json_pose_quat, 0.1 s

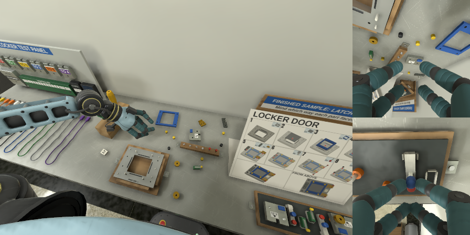R 248 -659 57, -21 0 -98, -1 -100 0, 10, tips 18 -13 131, 19 13 131, -19 5 131, -19 -8 131. L 409 209 161, 29 -57 -77, 89 46 0, 21, tips 19 18 131, 19 -19 131, -19 -18 131, -19 18 131. Base. Camera 126 18 615, 61 16 -77, 25 -97 0
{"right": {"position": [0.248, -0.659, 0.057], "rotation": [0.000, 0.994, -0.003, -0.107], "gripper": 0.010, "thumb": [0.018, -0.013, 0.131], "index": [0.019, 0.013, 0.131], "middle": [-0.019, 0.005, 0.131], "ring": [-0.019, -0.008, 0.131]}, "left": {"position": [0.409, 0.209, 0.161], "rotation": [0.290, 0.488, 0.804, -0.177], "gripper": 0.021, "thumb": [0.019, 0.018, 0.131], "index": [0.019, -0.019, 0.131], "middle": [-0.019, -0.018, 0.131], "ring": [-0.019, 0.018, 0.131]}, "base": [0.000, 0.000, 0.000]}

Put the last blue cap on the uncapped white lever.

{"right": {"position": [0.252, -0.658, 0.054], "gripper": 0.000, "thumb": [0.018, -0.010, 0.130], "index": [0.019, 0.006, 0.129], "middle": [-0.019, 0.000, 0.129], "ring": [-0.019, -0.004, 0.129]}}
